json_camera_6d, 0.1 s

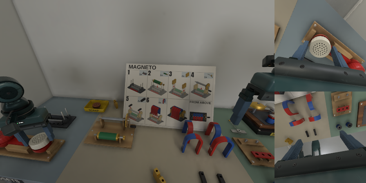R 314 75 283, 0 87 49, 99 6 -10, 110. L -359 175 409, 0 87 49, -96 14 -25, 66. Base. Camera 1234, 0 -87 -49
{"right": {"position": [0.314, 0.075, 0.283], "rotation": [0.119, -0.482, 0.868, 0.993, 0.058, -0.104], "gripper": 0.110}, "left": {"position": [-0.359, 0.175, 0.409], "rotation": [0.289, 0.472, -0.833, -0.957, 0.145, -0.251], "gripper": 0.066}, "base": [0.000, 0.000, 0.000]}

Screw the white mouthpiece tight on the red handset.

{"right": {"position": [0.314, 0.075, 0.283], "rotation": [0.119, -0.482, 0.868, 0.993, 0.058, -0.104], "gripper": 0.110}, "left": {"position": [-0.359, 0.175, 0.409], "rotation": [0.711, 0.348, -0.611, -0.703, 0.349, -0.619], "gripper": 0.066}, "base": [0.000, 0.000, 0.000]}
